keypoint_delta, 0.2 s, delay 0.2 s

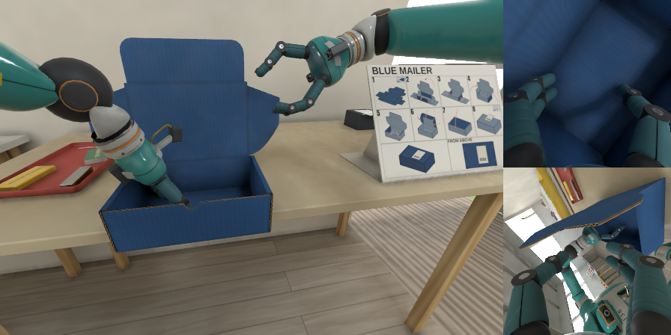R 39 35 407, -88 40 -25, 47 83 -30, 55, tips 0 -36 145, 12 35 146, -12 36 146. L -143 238 336, 28 91 32, 69 4 -72, 91, tips 0 55 146, 12 -54 147, -12 -54 146. Base. Head -11 26. Camera 1060, 0 44 90, 100 0 0

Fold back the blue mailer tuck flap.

R497484501499491576468472536i500499500m500500500 L497519499507501487493504500t500506499i500500500m500493500 B500500500
